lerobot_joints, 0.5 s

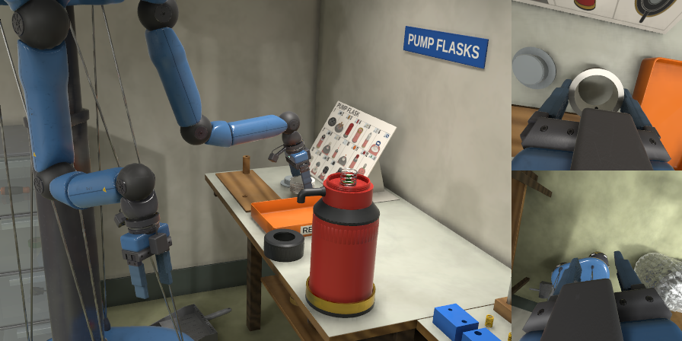R joints 15 -7 117 1 -101 -6, 412 -303 115, 17 -3 -99, -15 -99 0, 60. L joints 50 11 84 1 -80 -5, 395 583 51, 19 19 -96, 71 -71 0, 85. Torso joints 688. Base. Camera 1055 -1155 735, -41 85 -33, 90 44 2
{"right_j1.pos": 15.4, "right_j2.pos": -6.6, "right_j3.pos": 117.0, "right_j4.pos": 1.0, "right_j5.pos": -100.6, "right_j6.pos": -6.4, "right_grip.pos": 64, "left_j1.pos": 50.0, "left_j2.pos": 10.9, "left_j3.pos": 84.4, "left_j4.pos": 1.3, "left_j5.pos": -80.0, "left_j6.pos": -4.9, "left_grip.pos": 91, "t1.pos": 687.5, "forward.pos": 0.0, "left.pos": 0.0, "turn_left.pos": 0.0}

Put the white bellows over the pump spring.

{"right_j1.pos": 15.4, "right_j2.pos": -6.6, "right_j3.pos": 117.0, "right_j4.pos": 1.0, "right_j5.pos": -100.7, "right_j6.pos": -6.4, "right_grip.pos": 64, "left_j1.pos": 46.7, "left_j2.pos": -1.9, "left_j3.pos": 114.6, "left_j4.pos": 1.7, "left_j5.pos": -91.5, "left_j6.pos": -4.6, "left_grip.pos": 84, "t1.pos": 687.5, "forward.pos": 0.0, "left.pos": -0.1, "turn_left.pos": 0.0}
